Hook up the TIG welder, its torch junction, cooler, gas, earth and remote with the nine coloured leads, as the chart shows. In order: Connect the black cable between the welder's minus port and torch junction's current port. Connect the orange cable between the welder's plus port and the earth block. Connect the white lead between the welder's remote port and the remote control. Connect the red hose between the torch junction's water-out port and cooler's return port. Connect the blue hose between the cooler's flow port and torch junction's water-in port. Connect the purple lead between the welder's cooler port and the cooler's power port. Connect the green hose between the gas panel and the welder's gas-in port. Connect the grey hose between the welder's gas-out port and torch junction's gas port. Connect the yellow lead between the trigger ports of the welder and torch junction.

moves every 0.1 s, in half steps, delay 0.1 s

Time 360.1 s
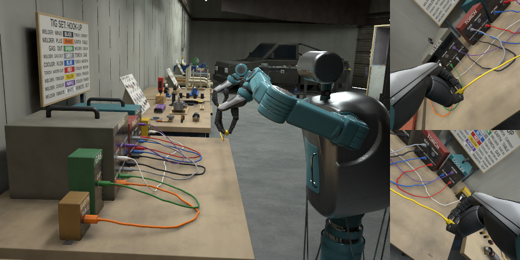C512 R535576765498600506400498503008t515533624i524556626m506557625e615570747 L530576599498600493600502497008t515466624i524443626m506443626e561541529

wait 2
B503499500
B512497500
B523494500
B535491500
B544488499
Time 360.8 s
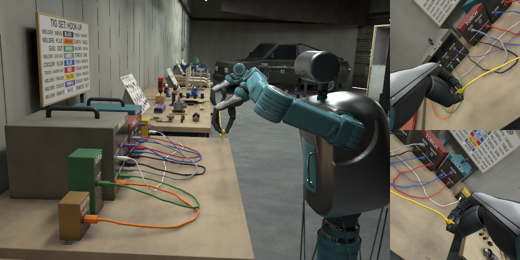C512 R530576766498600506400498503008t515533624i524556626m506557625e610570749 L526576600498600493600502497008t515466624i524443626m506443626e556541531

B552485499
L497500501 B557484499
Rt504521493m499491496 B559484500
B559484500
B558484499
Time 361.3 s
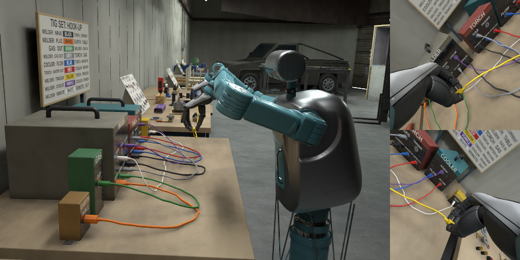C512 R501577776498600506400498503008t515533624i524556626m506557625e582570758 L496577610498600493600502497008t515466624i524443626m506443626e527541540

B553486499
B546488500
B537490500
B526492499
B514496499
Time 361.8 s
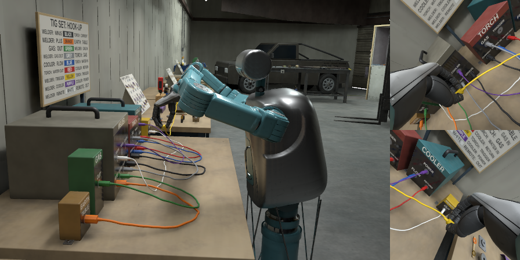C512 R474577785498600506400498503008t516533624i524556626m506556625e554570767 L468577618498600493600502497008t515466624i524443626m506443626e499541549

hold
hold
hold
hold
hold
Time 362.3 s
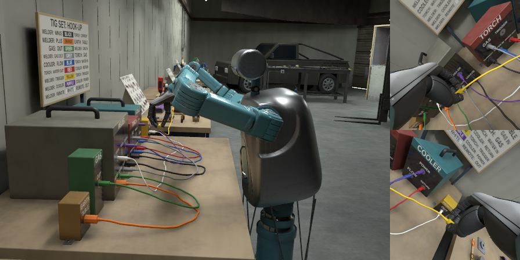C512 R471576786498600506400498503008t516533624i524556626m506556625e551570768 L465576620498600493600502497008t515466624i524443626m506443626e496541550

hold
Rt502520493m500492496
hold
Lt501480493i497512495m500511494
R500500490500496500500 L499500497500504500500
